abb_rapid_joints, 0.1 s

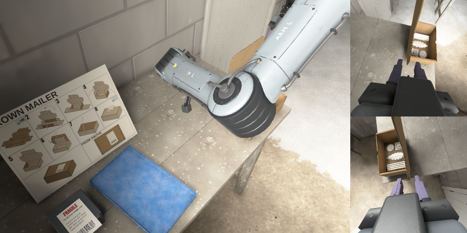R joints 51 64 -98 117 -33 -6 37, 288 -156 993, -2 58 -81, 100 -1 -3, 34. L joints -5 58 -23 104 -63 7 10, 293 240 988, -4 -71 -71, -100 2 4, 34. Torso joints 646. Base. Camera -89 857 1630, 45 -50 -74, -72 -69 3
T_ROB_R: MoveAbsJ [50.6,63.6,-97.9,117.5,-32.8,-5.8,37.4], vmax, fine, tool0;
T_ROB_R: g_MoveTo 33.8;
T_ROB_L: MoveAbsJ [-5.1,57.6,-23.3,103.5,-63.3,6.7,10.0], vmax, fine, tool0;
T_ROB_L: g_MoveTo 34.1;
Set_torso [645.7];
Set_base [0.0,0.0,0.0];

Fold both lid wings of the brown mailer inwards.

T_ROB_R: MoveAbsJ [48.1,59.3,-98.3,113.9,-30.7,-7.3,36.5], vmax, fine, tool0;
T_ROB_L: MoveAbsJ [-4.2,54.0,-25.8,101.6,-62.0,3.7,8.8], vmax, fine, tool0;
Set_base [0.0,0.1,0.0];
